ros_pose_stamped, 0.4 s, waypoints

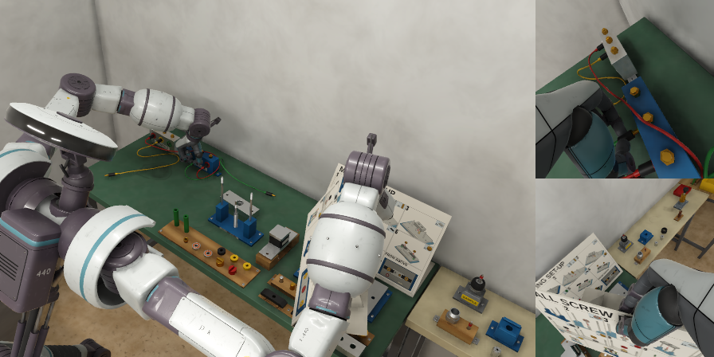R 517 -585 1284, 27 61 -75, 38 -78 -50, 0, tips 21 49 153, 30 65 153, 6 67 154. L 818 232 841, -1 -23 -97, 1 -97 23, 0, tips 25 -44 132, 27 -70 135, 9 -56 78. Base. Camera -432 -896 2150, 66 40 -63, 56 -83 6
right_pose: {position: {x: 0.5165, y: -0.5848, z: 1.2844}, orientation: {x: -0.924, y: -0.145, z: -0.190, w: 0.298}}
right_gripper: {position: 0.0000}
right_thumb: {thumb_x: 0.0214, thumb_y: 0.0491, thumb_z: 0.1528}
right_index: {index_x: 0.0298, index_y: 0.0652, index_z: 0.1531}
right_middle: {middle_x: 0.0058, middle_y: 0.0667, middle_z: 0.1541}
left_pose: {position: {x: 0.8180, y: 0.2322, z: 0.8414}, orientation: {x: 0.993, y: 0.006, z: -0.003, w: 0.117}}
left_gripper: {position: 0.0000}
left_thumb: {thumb_x: 0.0250, thumb_y: -0.0437, thumb_z: 0.1321}
left_index: {index_x: 0.0273, index_y: -0.0698, index_z: 0.1346}
left_middle: {middle_x: 0.0086, middle_y: -0.0560, middle_z: 0.0784}
base: {forward: 0.0000, left: 0.0000, turn_left: 0.000}

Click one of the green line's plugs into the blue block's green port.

right_pose: {position: {x: 0.5164, y: -0.5845, z: 1.2860}, orientation: {x: -0.924, y: -0.145, z: -0.190, w: 0.297}}
right_thumb: {thumb_x: 0.0264, thumb_y: 0.0911, thumb_z: 0.1308}
right_index: {index_x: 0.0279, index_y: 0.0392, index_z: 0.1391}
right_middle: {middle_x: 0.0065, middle_y: 0.0527, middle_z: 0.1471}
left_pose: {position: {x: 0.8236, y: 0.2311, z: 0.8414}, orientation: {x: 0.993, y: 0.008, z: -0.003, w: 0.118}}
left_thumb: {thumb_x: 0.0304, thumb_y: -0.0640, thumb_z: 0.1218}
left_index: {index_x: 0.0320, index_y: -0.0498, index_z: 0.1207}
left_middle: {middle_x: 0.0087, middle_y: -0.0551, middle_z: 0.0792}
base: {forward: -0.0003, left: 0.0001, turn_left: 0.000}
